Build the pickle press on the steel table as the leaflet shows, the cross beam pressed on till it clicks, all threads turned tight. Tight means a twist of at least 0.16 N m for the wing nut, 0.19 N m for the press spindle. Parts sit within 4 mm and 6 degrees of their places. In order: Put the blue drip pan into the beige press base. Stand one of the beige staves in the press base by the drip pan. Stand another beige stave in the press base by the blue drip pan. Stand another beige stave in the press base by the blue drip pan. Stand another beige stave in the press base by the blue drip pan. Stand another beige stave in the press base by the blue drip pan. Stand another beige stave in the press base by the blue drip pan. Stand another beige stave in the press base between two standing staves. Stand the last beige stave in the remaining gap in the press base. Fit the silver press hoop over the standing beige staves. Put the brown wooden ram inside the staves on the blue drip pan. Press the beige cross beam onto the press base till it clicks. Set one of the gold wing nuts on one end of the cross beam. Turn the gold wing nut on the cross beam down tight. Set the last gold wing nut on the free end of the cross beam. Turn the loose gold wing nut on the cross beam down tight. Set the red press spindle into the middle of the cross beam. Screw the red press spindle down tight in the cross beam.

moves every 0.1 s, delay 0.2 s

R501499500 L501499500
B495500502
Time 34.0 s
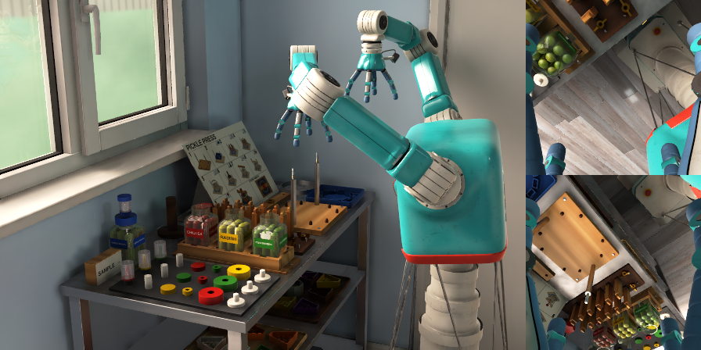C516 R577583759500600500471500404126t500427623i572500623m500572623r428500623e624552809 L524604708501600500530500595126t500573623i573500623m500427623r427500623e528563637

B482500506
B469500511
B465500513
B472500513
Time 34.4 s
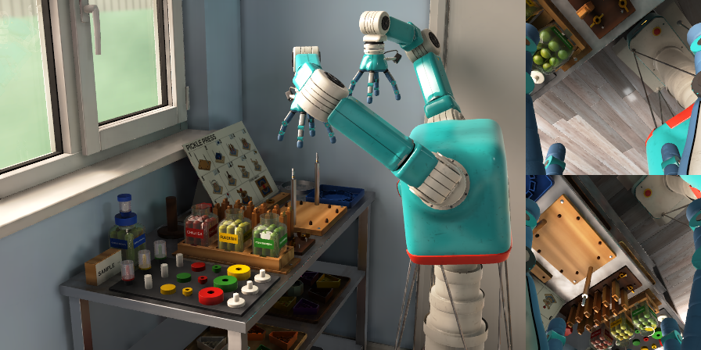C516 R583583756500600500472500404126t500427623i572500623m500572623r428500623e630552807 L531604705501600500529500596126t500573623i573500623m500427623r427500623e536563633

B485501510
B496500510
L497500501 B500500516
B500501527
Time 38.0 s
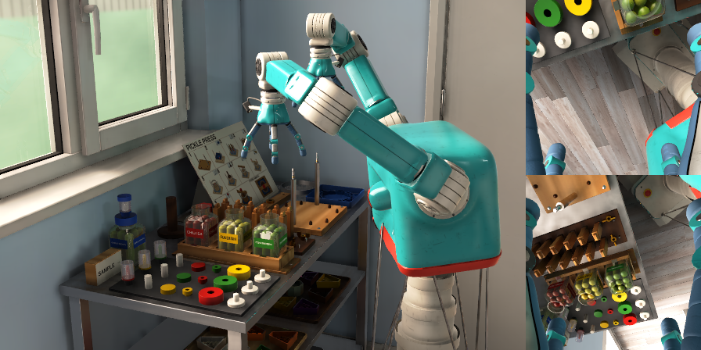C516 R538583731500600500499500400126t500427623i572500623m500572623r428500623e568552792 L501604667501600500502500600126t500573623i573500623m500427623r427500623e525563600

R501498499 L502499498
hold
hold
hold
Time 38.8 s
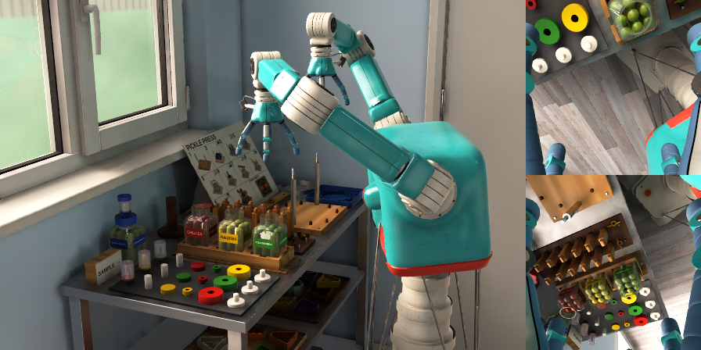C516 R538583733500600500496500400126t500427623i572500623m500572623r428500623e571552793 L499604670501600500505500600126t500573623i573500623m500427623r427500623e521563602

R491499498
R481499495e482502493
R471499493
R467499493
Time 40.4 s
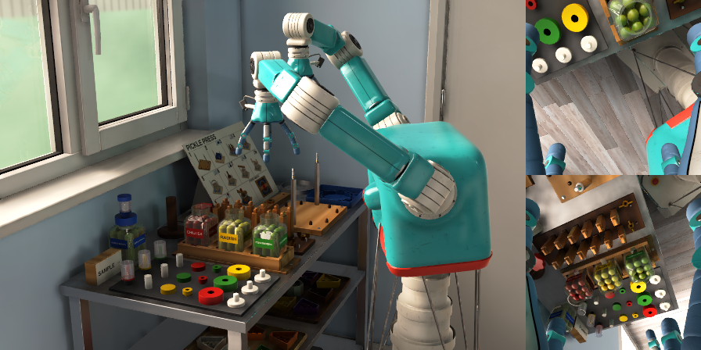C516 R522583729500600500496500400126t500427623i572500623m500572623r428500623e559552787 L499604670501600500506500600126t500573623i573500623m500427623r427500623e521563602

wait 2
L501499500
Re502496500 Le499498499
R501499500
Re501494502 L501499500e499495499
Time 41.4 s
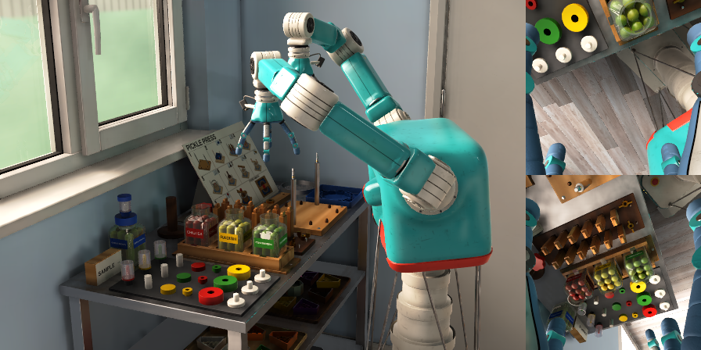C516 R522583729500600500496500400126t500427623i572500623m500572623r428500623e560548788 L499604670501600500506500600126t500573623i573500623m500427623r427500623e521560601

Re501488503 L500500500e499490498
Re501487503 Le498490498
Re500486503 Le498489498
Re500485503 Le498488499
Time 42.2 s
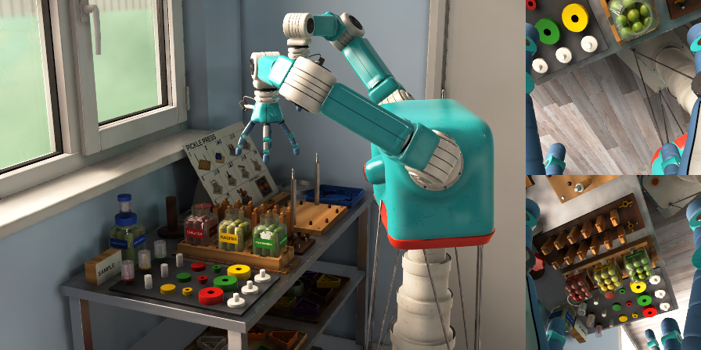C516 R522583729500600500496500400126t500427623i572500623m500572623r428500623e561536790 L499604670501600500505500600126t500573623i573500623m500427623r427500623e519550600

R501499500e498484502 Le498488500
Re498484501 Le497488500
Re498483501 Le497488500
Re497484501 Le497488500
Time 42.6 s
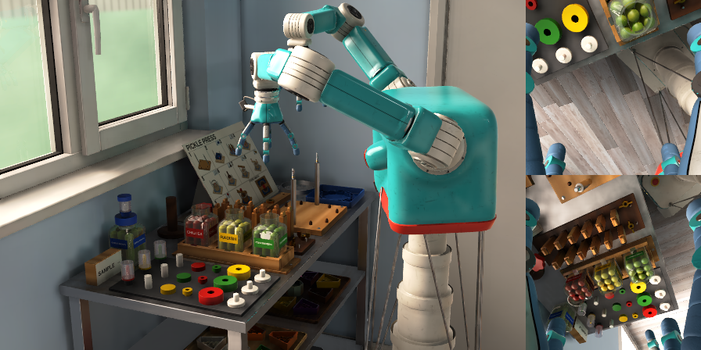C516 R522583729500600500495500400126t500427623i572500623m500572623r428500623e560529791 L499604670501600500505500600126t500573623i573500623m500427623r427500623e518544600

Re497484501 Le498488501
Re496485500 Le497489501
Re496484500 Le497489501
R501498500e496484500 L501498500e497489501
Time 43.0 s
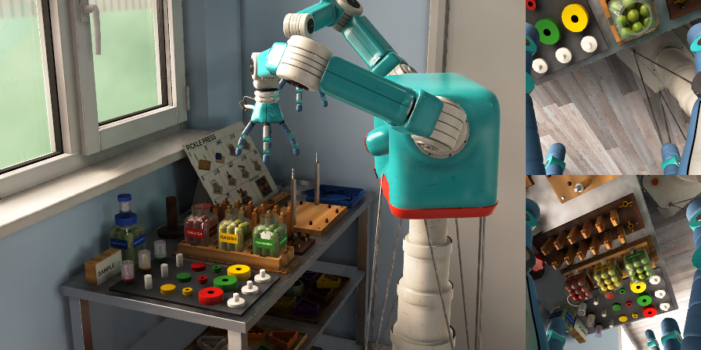C516 R522583729500600500496500400126t500427623i572500623m500572623r428500623e559522791 L499604670501600500505500600126t500573623i573500623m500427623r427500623e517539601

Re496484500 Le497489502
Re495484499 Le497489502
Re495485499 Le498489502
Re495488499 Le498491502
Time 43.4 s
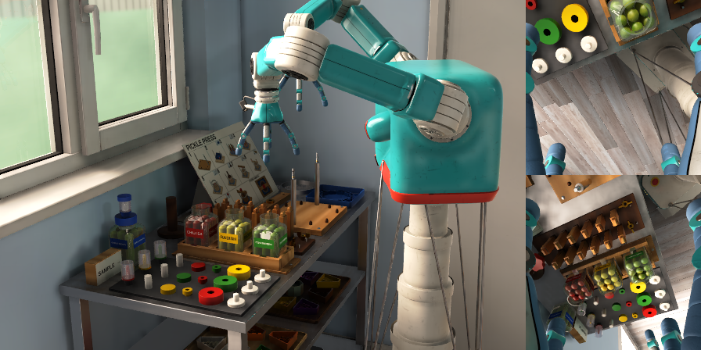C516 R522583729500600500496500400126t500427623i572500623m500572623r428500623e557514791 L499604670501600500505500600126t500573623i573500623m500427623r427500623e516534601

R502498500e496491500 Le498494501
Re497492500 Le498495501
hold
Re498495499 L500497500e499496501
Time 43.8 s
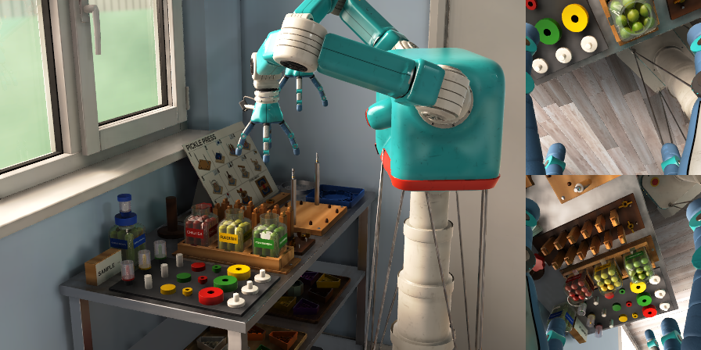C516 R522583729500600500495500400126t500427623i572500623m500572623r428500623e555510791 L499604670501600500505500600126t500573623i573500623m500427623r427500623e515531602

hold
hold
hold
hold
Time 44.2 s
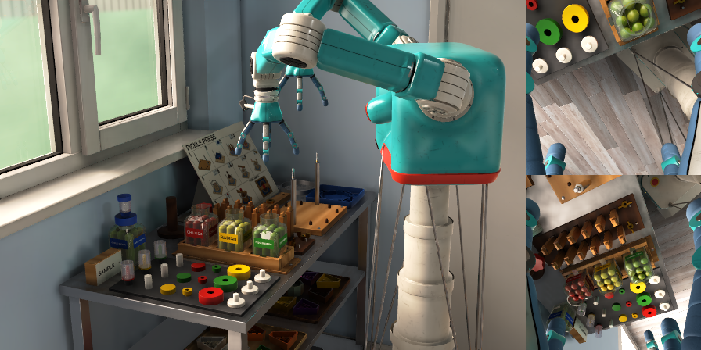C516 R522583729500600500495500400126t500427623i572500623m500572623r428500623e554508791 L499604670501600500505500600126t500573623i573500623m500427623r427500623e515530602

R498505506500496500500 L495494493
R496515513500492500500 L488490486
R493525522500488500500 L481487480
R491533528500484500500 L477485476
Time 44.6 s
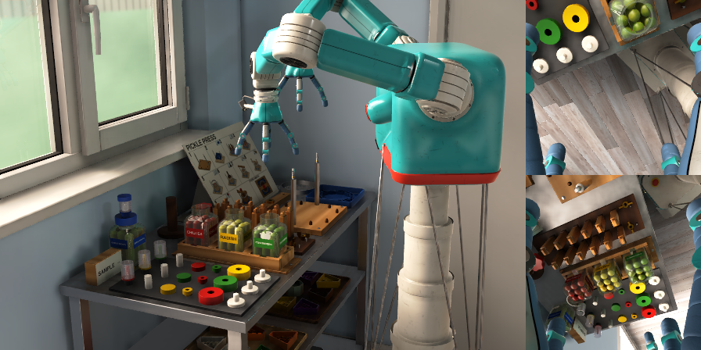C516 R522585731500600500500500400126t500427623i572500623m500572623r428500623e554511792 L497603668501600500505500600126t500573623i573500623m500427623r427500623e516530599

R490538532500481500500e501521517 L476484475
R489541535500479501500e501521515 L478484477
R489542536501479501500 L484488482
R489542536501479500500 L490492489
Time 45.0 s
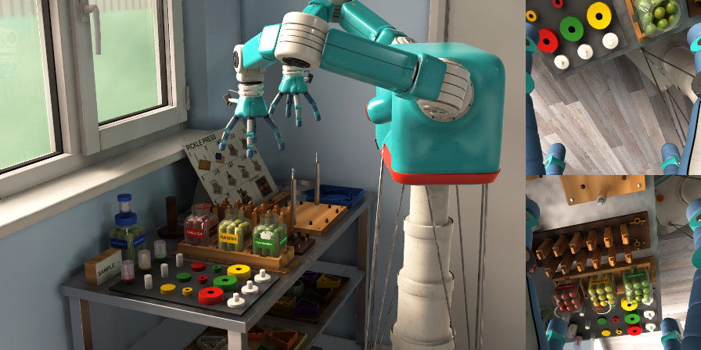C516 R517600743501600500525499403126t500427623i572500623m500572623r428500623e554520800 L487597658501600501505499600126t500573623i573500623m500427623r427500623e517529592

R488541535500479500500 L495495495
R488542535500480501500
R489542536500479501500
R489541535500479500500e496520504
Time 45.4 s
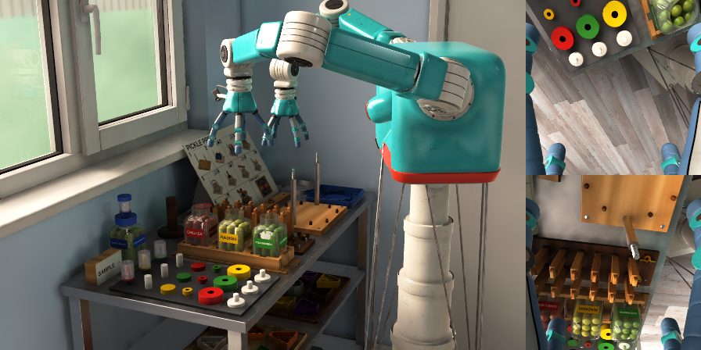C516 R511620759500600500554500416126t500427623i572500623m500572623r428500623e554531805 L483594654501600501505499600126t500573623i573500623m500427623r427500623e517529591

R489542534500480500500e493520501
R489542533500480501500
R491537529501482501500
R493531523501486500500
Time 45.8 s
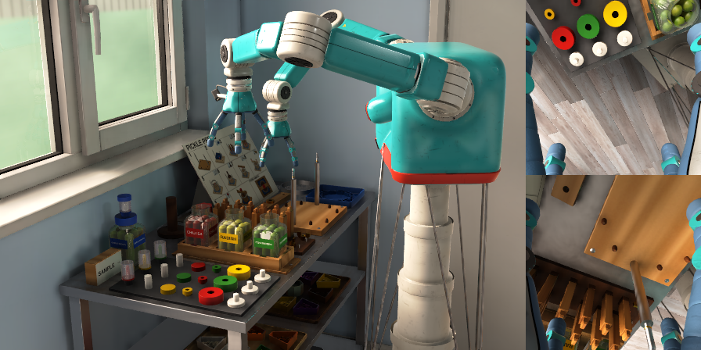C516 R506639774500600500577499436126t500427623i572500623m500572623r428500623e552541806 L483594654501600500505500600126t500573623i573500623m500427623r427500623e517529591

R495522515500491500500
R498513508500495501500
R500505503500498501500
hold
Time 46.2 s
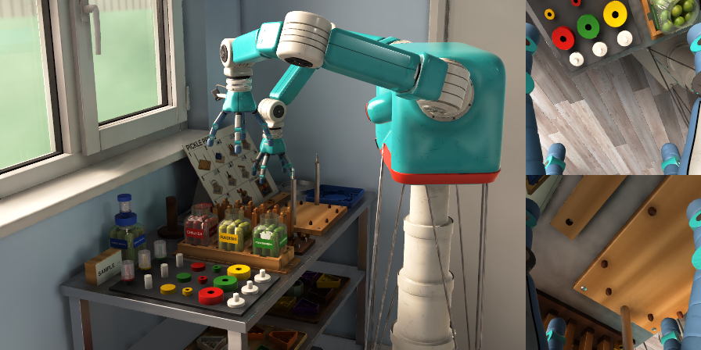C516 R503652783500600500587500451126t500427623i572500623m500572623r428500623e550548806 L483594654501600500505500600126t500573623i573500623m500427623r427500623e517529591

hold
hold
R501499500
hold
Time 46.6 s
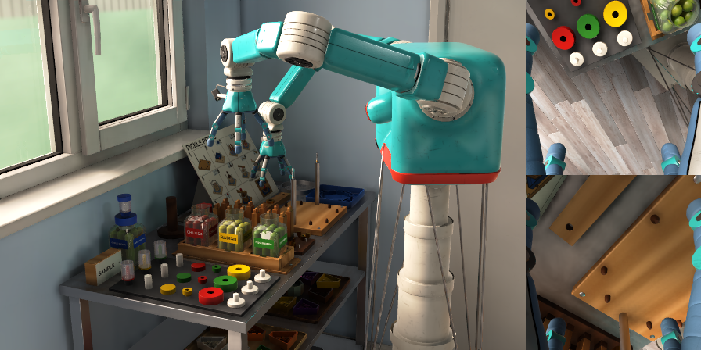C516 R503653783500600500588500452126t500427623i572500623m500572623r428500623e550549806 L483594654501600500505500600126t500573623i573500623m500427623r427500623e517529591

L502497500
hold
hold
hold
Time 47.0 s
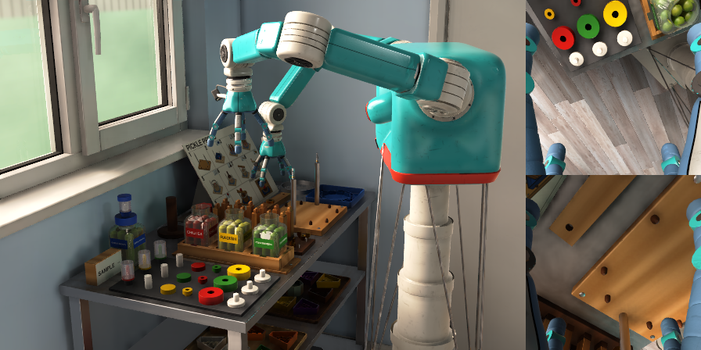C516 R503653783500600500587500452126t500427623i572500623m500572623r428500623e550549806 L483594654501600500505500600126t500573623i573500623m500427623r427500623e517528591

hold
Re508510507
Re514519512
Re513520511
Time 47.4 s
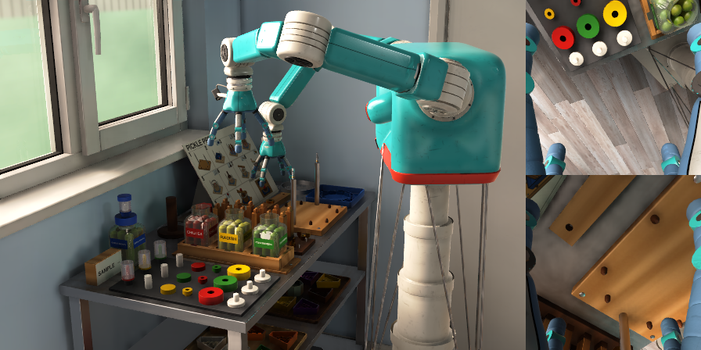C516 R503653783500600500588500452126t500427623i572500623m500572623r428500623e551550807 L483594654501600500505500600126t500573623i573500623m500427623r427500623e517528591

Re512519508 Le500501500
Re513520508
Re511521506
R501499500e511522505
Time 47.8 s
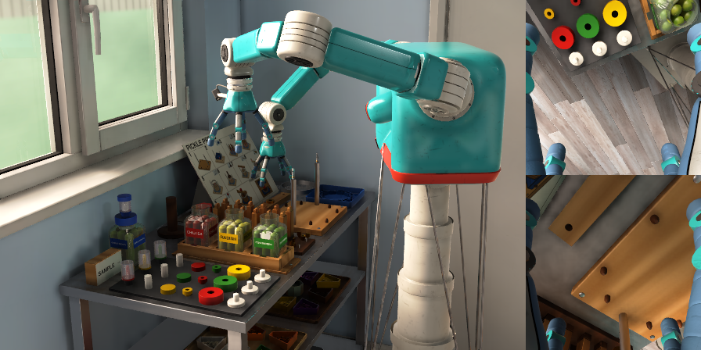C516 R503653783500600500588500452126t500427623i572500623m500572623r428500623e557559811 L483594654501600500505500600126t500573623i573500623m500427623r427500623e517529591

Re511523504
Re510523503
Re510522502
R501499499500500500500e511524501
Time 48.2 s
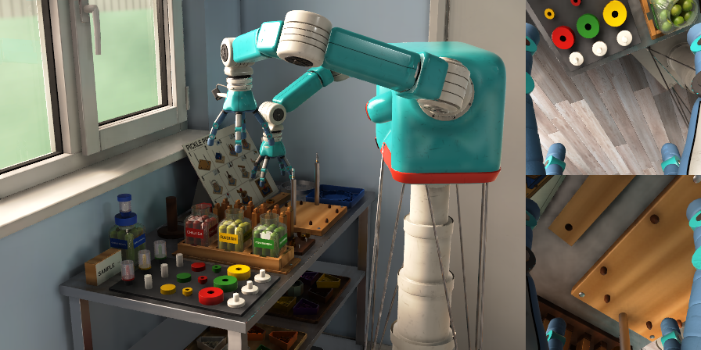C516 R503653783500600500588500452126t500427623i572500623m500572623r428500623e562569813 L483594654501600500505500600126t500573623i573500623m500427623r427500623e517528591

Re510525499
Re510526498
Re509527496
Re509528495
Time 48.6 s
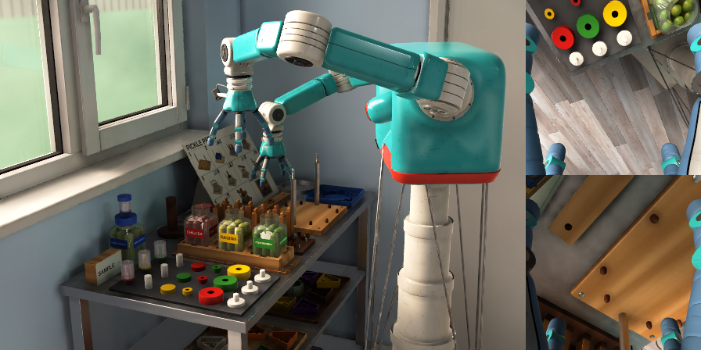C516 R503653783500600500588500452126t500427623i572500623m500572623r428500623e566579813 L483594654501600500505500600126t500573623i573500623m500427623r427500623e517528591

Re509529493
Re508530490
Re507530488
Re506531485 L501499500
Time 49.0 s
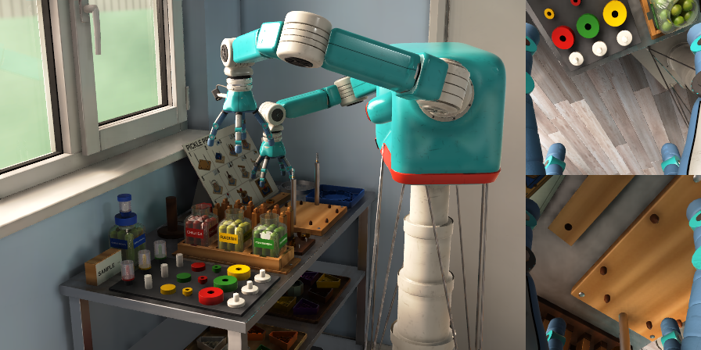C516 R503653783500600500588500452126t500427623i572500623m500572623r428500623e570592810 L483594654501600500505500600126t500573623i573500623m500427623r427500623e517528591

Re505531483
Re504530481
Re503529478
R500498499e501528476
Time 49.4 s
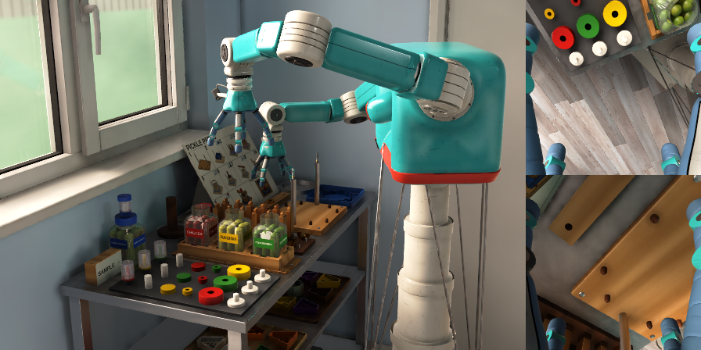C516 R503653783500600500588500452126t500427623i572500623m500572623r428500623e573605803 L483594654501600500505500600126t500573623i573500623m500427623r427500623e517529591

Re500526474
R501499499e499519479
Re499509490
hold
